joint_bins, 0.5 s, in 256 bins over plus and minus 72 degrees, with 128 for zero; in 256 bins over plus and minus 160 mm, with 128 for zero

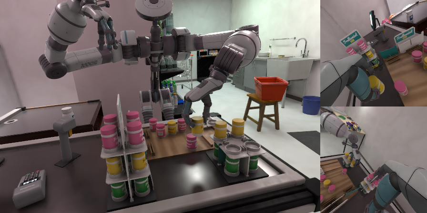R joints 93 62 -27 121 -96 99 -155, 599 -302 488, 0 0 -100, 91 41 0, 119, tips 21 -14 152, 30 130 154, 6 130 155. L joints 118 31 -102 79 121 -51 -47, 807 13 184, -1 -1 -100, -13 99 -1, 38, tips 21 -28 153, 30 -87 155, 5 -86 154. Torso joints 454. Camera 1427 -241 469, -93 17 -31, 20 98 -7

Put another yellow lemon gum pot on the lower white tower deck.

128 128 128 128 128 128 128 255 128 128 128 128 128 128 128 128 128 129 126 128 104 131 126 131 49 128 127 128 127 129 128 128 129 128 128
